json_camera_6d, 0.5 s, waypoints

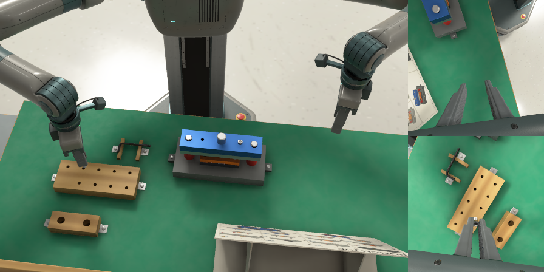R -320 60 1309, 0 56 83, 25 80 -54, 12. L 349 -39 1304, 0 56 83, 28 -80 53, 41. Base. Camera 2117, 0 -56 -83
{"right": {"position": [-0.320, 0.060, 1.309], "rotation": [0.967, -0.211, 0.141, 0.254, 0.799, -0.545], "gripper": 0.012}, "left": {"position": [0.349, -0.039, 1.304], "rotation": [-0.959, -0.234, 0.158, 0.282, -0.797, 0.534], "gripper": 0.041}, "base": [0.000, 0.000, 0.000]}

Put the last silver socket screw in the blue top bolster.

{"right": {"position": [-0.157, -0.004, 1.285], "rotation": [0.641, -0.632, 0.435, 0.767, 0.532, -0.358], "gripper": 0.000}, "left": {"position": [0.350, -0.038, 1.304], "rotation": [-0.959, -0.235, 0.157, 0.282, -0.797, 0.534], "gripper": 0.041}, "base": [0.000, 0.000, 0.000]}
